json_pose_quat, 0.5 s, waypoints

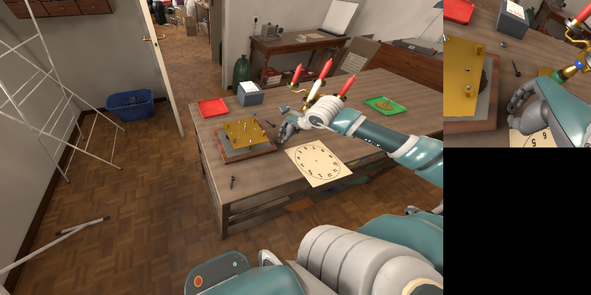R 446 -424 895, -1 17 -99, 87 -48 -9, 21, tips 15 29 124, 24 64 125, 6 64 125, -10 40 66, -22 39 59. Base. Head -20 50. Camera 124 -32 1353, 60 -22 -77, -34 -94 0
{"arm": {"position": [0.446, -0.424, 0.895], "rotation": [0.077, -0.859, -0.504, -0.038], "gripper": 0.021, "thumb": [0.015, 0.029, 0.124], "index": [0.024, 0.064, 0.125], "middle": [0.006, 0.064, 0.125], "ring": [-0.010, 0.040, 0.066], "little": [-0.022, 0.039, 0.059]}, "base": [0.000, 0.000, 0.000], "head": [-0.348, 0.874]}

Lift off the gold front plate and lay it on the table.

{"arm": {"position": [0.427, -0.416, 0.909], "rotation": [0.199, -0.901, -0.374, -0.095], "gripper": 0.016, "thumb": [0.015, 0.032, 0.124], "index": [0.024, 0.062, 0.125], "middle": [0.006, 0.063, 0.125], "ring": [-0.010, 0.040, 0.065], "little": [-0.021, 0.039, 0.059]}}
